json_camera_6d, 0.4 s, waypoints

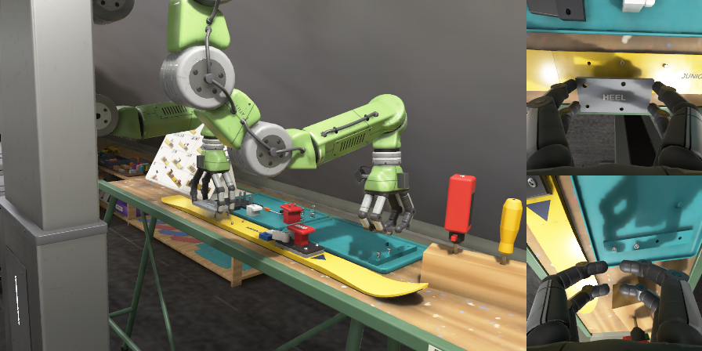R 268 126 998, 3 100 9, 83 -7 55, 14, tips 18 -15 130, 18 15 130, -18 14 130, -18 -15 130. L -140 75 1269, -4 98 20, 65 18 -74, 106, tips 18 62 147, 18 -61 147, -18 -61 147, -18 61 146. Base. Camera 1249, 4 -98 -20
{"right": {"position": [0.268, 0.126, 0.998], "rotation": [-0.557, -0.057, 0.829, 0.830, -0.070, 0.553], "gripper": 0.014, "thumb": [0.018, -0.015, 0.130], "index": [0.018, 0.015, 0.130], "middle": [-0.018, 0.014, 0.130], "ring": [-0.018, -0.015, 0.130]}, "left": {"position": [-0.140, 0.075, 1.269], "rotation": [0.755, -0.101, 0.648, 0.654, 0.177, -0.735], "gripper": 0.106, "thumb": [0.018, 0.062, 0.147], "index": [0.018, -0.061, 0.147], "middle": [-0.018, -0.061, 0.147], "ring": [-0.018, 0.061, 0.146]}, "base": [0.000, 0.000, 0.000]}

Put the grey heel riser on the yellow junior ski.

{"right": {"position": [0.268, 0.126, 0.998], "rotation": [-0.561, -0.067, 0.825, 0.828, -0.070, 0.557], "gripper": 0.014, "thumb": [0.018, -0.015, 0.130], "index": [0.018, 0.015, 0.131], "middle": [-0.018, 0.015, 0.131], "ring": [-0.018, -0.015, 0.131]}, "left": {"position": [-0.123, 0.082, 1.287], "rotation": [0.753, -0.108, 0.649, 0.657, 0.177, -0.733], "gripper": 0.091, "thumb": [0.018, 0.057, 0.148], "index": [0.018, -0.052, 0.148], "middle": [-0.018, -0.052, 0.148], "ring": [-0.018, 0.052, 0.148]}, "base": [0.000, 0.000, 0.000]}
